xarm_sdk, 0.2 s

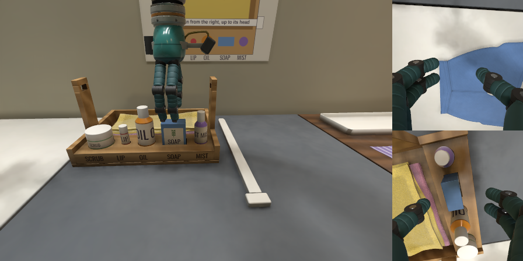R 555 -21 882, -3 0 -100, -97 25 3, 74, tips 0 -46 146, 12 45 147, -12 45 147. L 504 332 971, 0 1 -100, -100 10 0, 49, tips 0 34 146, 12 -32 147, -12 -32 147. Base. Head -9 26. Camera 194 -14 999, 89 -14 -43, -15 -99 0
right.set_servo_cartesian([554.7, -20.5, 882.1, 178.2, -0.5, -104.3])
right.set_gripper_position(497)
right.move_thumb(0.0, -46.1, 145.8)
right.move_index(11.5, 44.8, 146.9)
right.move_middle(-11.5, 44.6, 147.0)
left.set_servo_cartesian([503.7, 332.4, 971.4, -179.8, 0.4, -95.7])
left.set_gripper_position(328)
left.move_thumb(0.0, 33.6, 145.6)
left.move_index(11.5, -32.3, 146.6)
left.move_middle(-11.5, -32.1, 146.5)
base.move(0.0, 0.0, 0.0)
head.move(-8.6, 25.8)

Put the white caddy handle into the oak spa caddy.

right.set_servo_cartesian([540.4, -30.0, 897.9, 178.5, -0.5, -113.4])
right.set_gripper_position(538)
right.move_thumb(0.0, -48.4, 145.6)
right.move_index(11.5, 47.6, 146.6)
right.move_middle(-11.5, 47.4, 146.7)
left.set_servo_cartesian([503.8, 332.2, 971.0, -179.9, 0.4, -95.7])
left.set_gripper_position(332)
left.move_thumb(0.0, 33.8, 145.6)
left.move_index(11.5, -31.9, 146.5)
left.move_middle(-11.5, -32.3, 146.5)
base.move(-0.1, 0.0, 0.0)
head.move(-8.5, 25.8)
